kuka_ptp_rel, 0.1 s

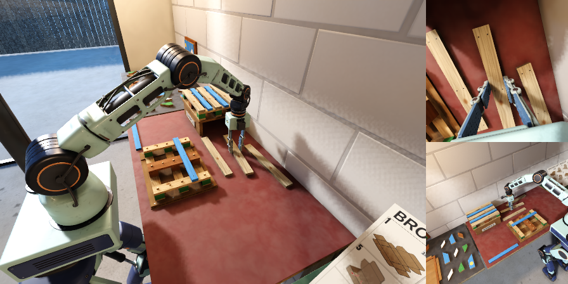R joints -13 60 15 66 -15 56 -54, 618 229 30, -1 0 -100, 99 -11 -1, 35. Torso joints 352. Base. Camera 219 -451 630, 31 75 -59, 92 -39 -1

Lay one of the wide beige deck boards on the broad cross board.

PTP_REL {A1 0.24, A2 -2.87, A3 0.42, A4 2.49, A5 0.19, A6 0.43, A7 -0.05}
GRIP(25.7)
